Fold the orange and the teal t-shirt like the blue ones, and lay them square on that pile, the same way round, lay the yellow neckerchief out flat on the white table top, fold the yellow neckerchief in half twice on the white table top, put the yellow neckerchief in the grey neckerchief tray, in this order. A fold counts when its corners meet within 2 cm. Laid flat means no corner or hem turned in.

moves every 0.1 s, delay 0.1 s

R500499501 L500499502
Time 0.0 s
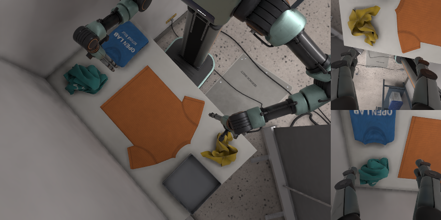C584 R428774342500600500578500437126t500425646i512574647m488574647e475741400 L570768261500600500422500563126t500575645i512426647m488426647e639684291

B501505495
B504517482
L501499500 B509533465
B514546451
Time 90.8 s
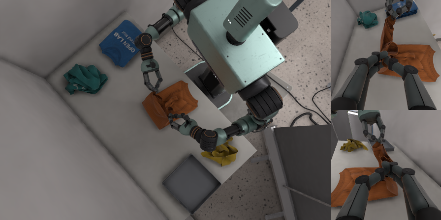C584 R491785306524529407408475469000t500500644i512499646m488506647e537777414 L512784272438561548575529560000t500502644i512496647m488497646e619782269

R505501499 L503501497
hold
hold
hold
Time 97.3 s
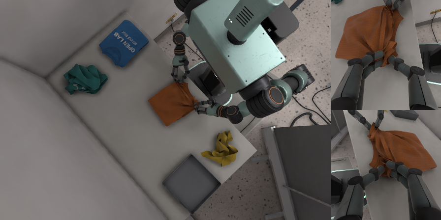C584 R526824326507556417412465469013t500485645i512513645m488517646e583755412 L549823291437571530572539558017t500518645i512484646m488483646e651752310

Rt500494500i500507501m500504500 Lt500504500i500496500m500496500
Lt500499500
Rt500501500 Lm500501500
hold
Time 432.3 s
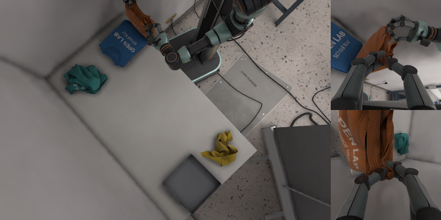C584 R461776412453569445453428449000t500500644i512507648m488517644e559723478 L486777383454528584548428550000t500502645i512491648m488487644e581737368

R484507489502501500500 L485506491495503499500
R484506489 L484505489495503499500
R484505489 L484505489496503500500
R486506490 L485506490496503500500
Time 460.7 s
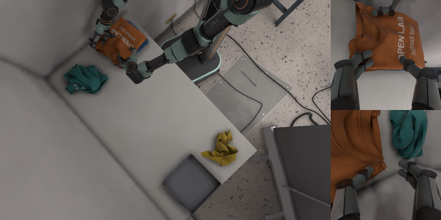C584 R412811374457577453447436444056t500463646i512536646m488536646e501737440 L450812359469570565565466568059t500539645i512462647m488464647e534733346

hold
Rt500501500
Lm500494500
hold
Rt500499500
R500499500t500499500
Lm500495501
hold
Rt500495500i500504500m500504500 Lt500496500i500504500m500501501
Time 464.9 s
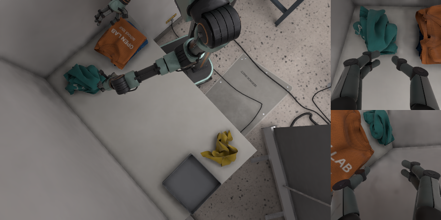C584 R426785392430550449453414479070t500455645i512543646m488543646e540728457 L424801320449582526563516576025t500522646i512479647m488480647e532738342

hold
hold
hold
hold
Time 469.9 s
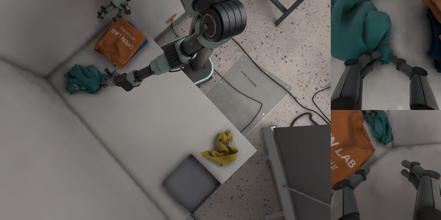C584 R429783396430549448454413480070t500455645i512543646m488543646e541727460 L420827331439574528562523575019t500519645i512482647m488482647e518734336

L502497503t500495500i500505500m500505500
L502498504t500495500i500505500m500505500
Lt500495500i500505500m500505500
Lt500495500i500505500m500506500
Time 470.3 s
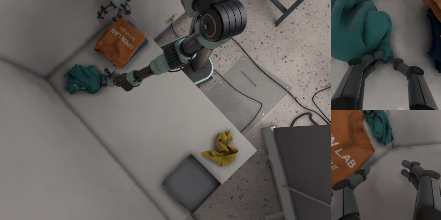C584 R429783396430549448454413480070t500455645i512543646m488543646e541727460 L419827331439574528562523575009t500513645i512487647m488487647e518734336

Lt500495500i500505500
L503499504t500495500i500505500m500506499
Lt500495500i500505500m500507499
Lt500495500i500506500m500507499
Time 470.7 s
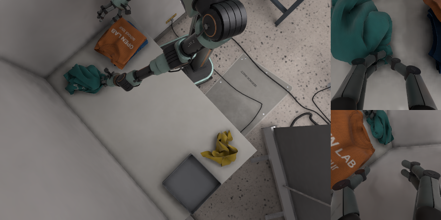C584 R429783396430549448454413480070t500455645i512543646m488543646e541727460 L419827331439574527562524575000t500508646i512493647m488490647e517734336

Lt500494500i500506500
L505499505i500506499m500507499
Lt500498499m500507499
Lt500495498m500504499
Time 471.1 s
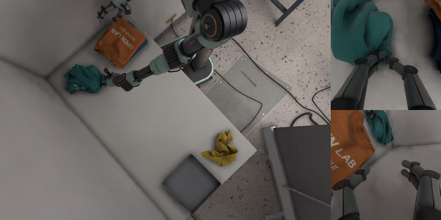C584 R429783396430549448454413480070t500455645i512543646m488543646e541727460 L419827331439574527562524575000t500506647i512494649m488492648e517734336

Lt500484492i500515493m500512494
Lt500474484i500522488m500519489
Lt500468479i500528484m500525486
hold
hold
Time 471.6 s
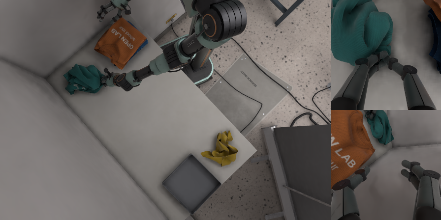C584 R429783396430549448454413480070t500455645i512543646m488543646e541727460 L419827331439574527562524575000t500501645i512496648m488499644e517734336

Lt500476483m500514492
L504499504
hold
hold
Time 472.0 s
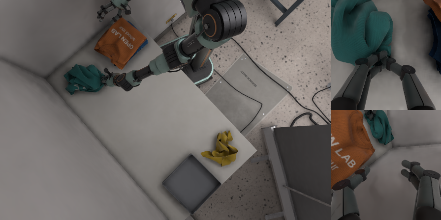C584 R429783396430549448454413480070t500455645i512543646m488543646e541727460 L419827331439574528562524575000t500497643i512495648m488504642e517734336

L503499503
hold
Lm500513493
L504499502
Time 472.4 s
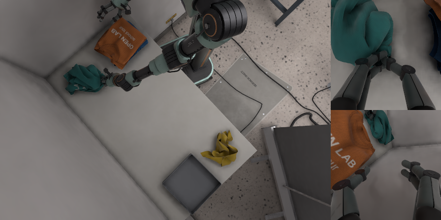C584 R430783396430549448454413480070t500455645i512543646m488543646e541727460 L419827331439574528562523575000t500497643i512495648m488504642e517733336

hold
L503499502
L503498502
hold
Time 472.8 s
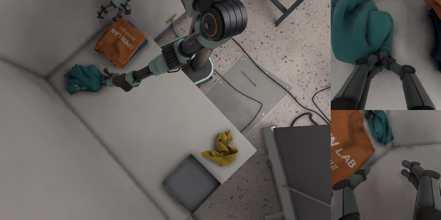C584 R430783396430549448454413480070t500455645i512543646m488543646e541727460 L418827331439574528562523575000t500497643i512495648m488504642e516733335

L504498502
hold
L504499502
hold
hold
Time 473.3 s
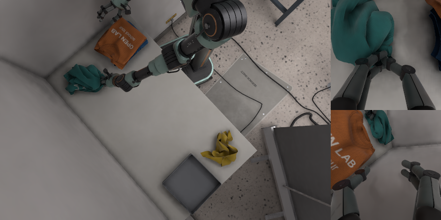C584 R429783396430549448454413480070t500455645i512543646m488543646e541727460 L418827330439574528562523575000t500497643i512495648m488504642e516733335

hold
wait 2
L505497502
L505495502
L505491501
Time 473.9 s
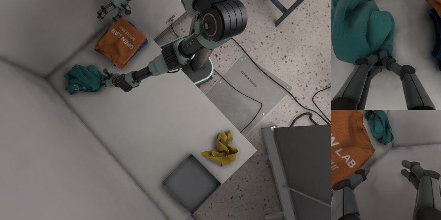C584 R429784396430549448454413480070t500455645i512543646m488543646e541727460 L418827330439574528562523575000t500497643i512495648m488504642e516733335

L505486500t500479486i500525486m500511494
L505484499t500484490i500521489m500507496
L505485500t500490494i500516492m500503499
L504485500t500491495i500515493m500502499
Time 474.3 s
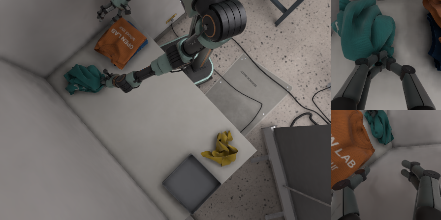C584 R429783396430549448454413480070t500455645i512543646m488543646e541727460 L419822328439574528562523575000t500497643i512495648m488503643e520735337

L504486500
L504489500
L503493501
hold
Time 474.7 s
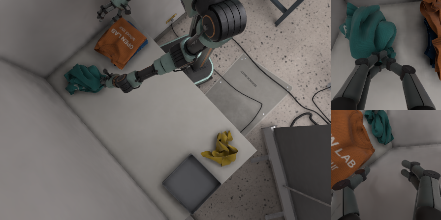C584 R429783396430549448454413480070t500455645i512543646m488543646e541727460 L420818327439574528562523575000t500498644i512495649m488502644e525736338

hold
L502499503
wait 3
Lt500500498i500506495m500495500
Lt500518502i500490498m500482503
Lt500526502i500478498m500478503
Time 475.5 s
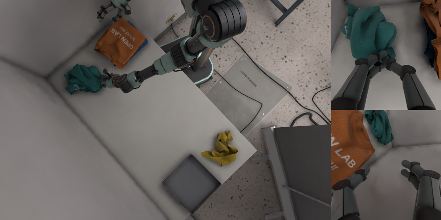C584 R429783396430549448454413479070t500455645i512543646m488543646e541727460 L420817327439574528562523575000t500498643i512495648m488501643e525737338

Lt500527503i500478499m500472504
Lt500524503i500482500
Lt500512500i500492500m500486501
hold
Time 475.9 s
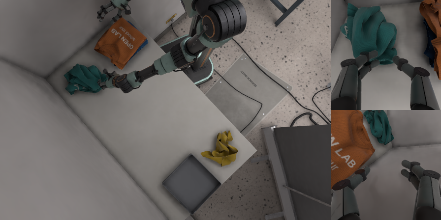C584 R429783396430549448454413480070t500455645i512543646m488543646e541727460 L420817327439574528562523575034t500526646i512473647m488476646e525737338

Lt500502500
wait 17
L502500505500501500500t500495500i500505500m500505500
L503501507499502499500
L504503511499505499500t500495500i500505500
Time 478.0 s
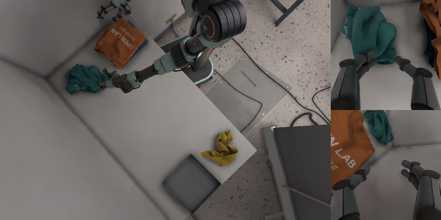C584 R429783396430549448454413480070t500455645i512543646m488543646e541727460 L420818327439574528563523575039t500528646i512472647m488472646e525737338

L504505514499507499500t500497499i500503499
L502508514499508498500t500489497i500508498m500508498
L500510511499508498500t500497499i500502499m500502499
L499511508499506499500t500492498i500506499m500506499
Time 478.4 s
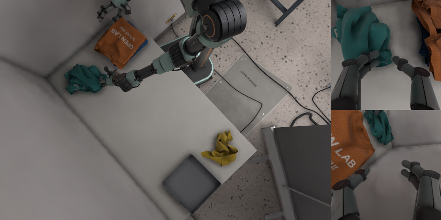C584 R429783396430549448454413480070t500455645i512543646m488543646e541727460 L421820331443576532569523569027t500522645i512478646m488478646e522736338

L499511505t500505502i500497501m500498501
L500507503
L501503502m500497501
L502501503
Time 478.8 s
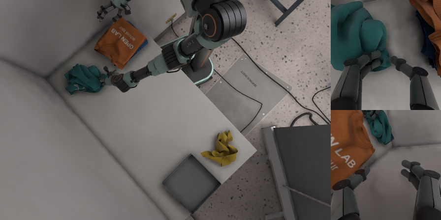C584 R429784396430549448454413479070t500455645i512543646m488543646e541727460 L420825333445577534572523565024t500520645i512480646m488480646e516733335

L503500503
hold
L504497503
hold
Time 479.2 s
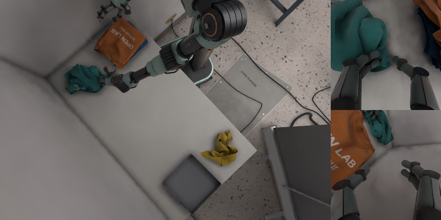C584 R429783396430549448454413480070t500455645i512543646m488543646e541727460 L419827333445577534572523565027t500522645i512478646m488479646e514732334

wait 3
Lt500501500
L504498504
hold
hold
L503498503m500499500
Lt500503500
Lt500503501
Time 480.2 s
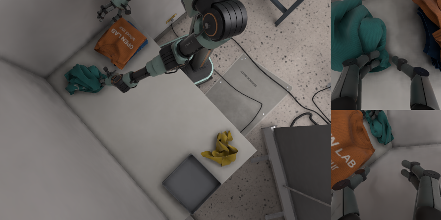C584 R430783396430549448454413480070t500455645i512543646m488543646e541727460 L419827333445577534572522565027t500522645i512478646m488478646e513732334

hold
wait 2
Lt500497501i500504500m500504500
hold
L503497503t500496500m500504500
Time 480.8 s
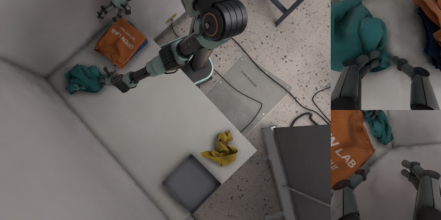C584 R430783396430549448454413480070t500455645i512543646m488543646e541727460 L419827333446577534572522565027t500522645i512478646m488478646e513732334

Lt500496500i500504500m500505500
Lt500496500i500504500
Lt500496500i500504500m500505500
Lt500496500i500504500m500505500
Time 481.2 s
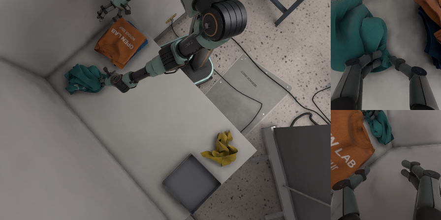C584 R429784396430549448454413479070t500455645i512543646m488543646e541727460 L419827333445577534572523565017t500517645i512483646m488482647e513732334

Lt500496500i500504500m500505500
Lt500496501i500504501m500506500
Lt500496500i500504500
Lt500496500i500505500m500506499
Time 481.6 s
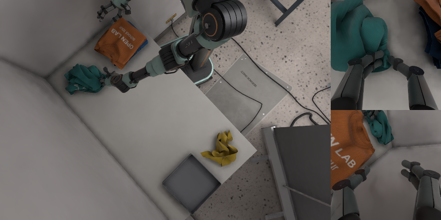C584 R429783396430549448454413480070t500455645i512543646m488543646e541727460 L419827332445576534572523565009t500513645i512487646m488485647e513732334

L504498505t500495500i500506500m500507499
Lt500495500i500505500m500504499
L505498505t500495500i500505500m500501499
L506498505t500494500i500506500
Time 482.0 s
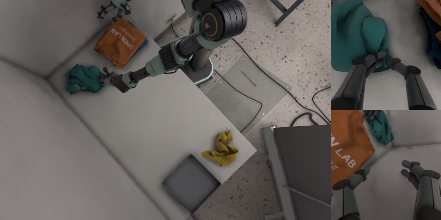C584 R429783396430549448454413480070t500455645i512543646m488543646e541727460 L418827332445576533572523565001t500508646i512492647m488488647e513732334

Lt500494499i500507499
Lt500493497i500507497m500505499
Lt500482490i500516492m500515495
Lt500473482i500524486m500523490
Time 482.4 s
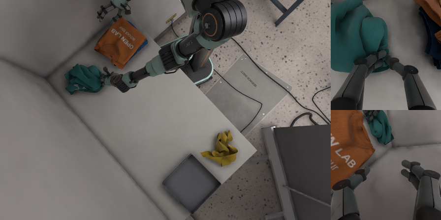C584 R429783396430549448454413480070t500455645i512543646m488543646e541727460 L419827333445576534572523565000t500506647i512493648m488487647e513732334

L505498504t500471480i500527485m500524489
Lt500472481m500520490
hold
L505498504
L504498504
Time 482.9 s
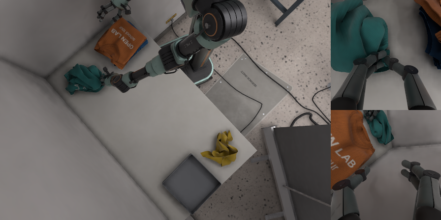C584 R429783396430549448454413480070t500455645i512543646m488543646e541727460 L418827333445576534572523565000t500504645i512493648m488492645e513732334

hold
L505498503
L505497503
hold
L504498503
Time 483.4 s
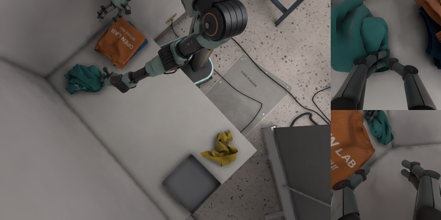C584 R429783396430549448454413480070t500455645i512543646m488543646e541727460 L418827332445576534572523565000t500504645i512493648m488492645e512732333

hold
hold
L505497503
hold
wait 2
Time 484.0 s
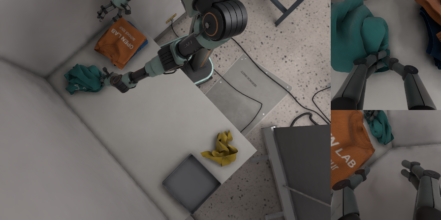C584 R429783396430549448454413480070t500455645i512543646m488543646e541727460 L418827332445576534572523565000t500504645i512493648m488492645e512731333

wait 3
L505496502
L505493502
L506488500
L506484499
L506482498
